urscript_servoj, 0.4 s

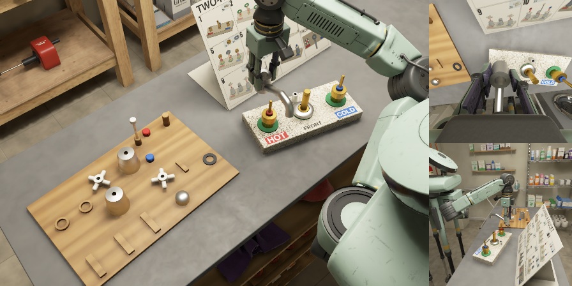R joints 84 111 -64 98 117 -112 44, 603 -219 172, -1 1 -100, -34 -94 -1, 36. Torso joints 580. Base. Camera 172 435 943, 40 -44 -80, -75 -66 -1
servoj([1.4696, 1.9415, -1.1118, 1.7075, 2.0488, -1.9477, 0.7612])
rq_move(179)
set_torso([0.580])
set_base([0.000, 0.000, 0.0000])

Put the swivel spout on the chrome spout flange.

servoj([1.7020, 1.9389, -1.0989, 1.7460, 2.0700, -1.9604, 0.6613])
rq_move(199)
